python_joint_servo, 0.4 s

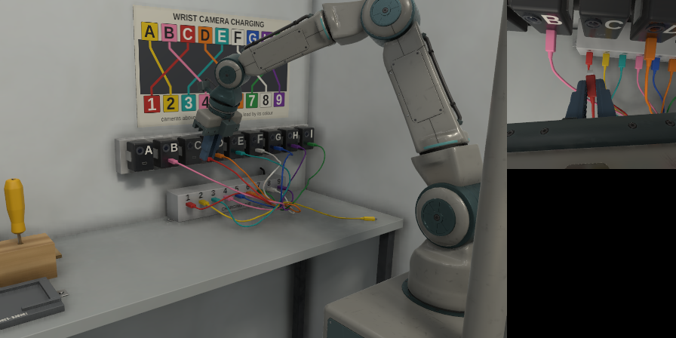R joints 3 21 30 95 -24 44 26, 617 184 193, 41 6 -91, 18 -98 2, 12. Torso joints 458. Camera -347 766 401, 78 -59 -21, -60 -80 2
arm.servo_j([0.048, 0.369, 0.516, 1.659, -0.412, 0.773, 0.456])
arm.gripper.move(0.012)
torso.move(0.458)

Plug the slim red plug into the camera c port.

arm.servo_j([-0.030, 0.450, 0.435, 1.548, -0.477, 0.823, 0.608])
arm.gripper.move(0.000)
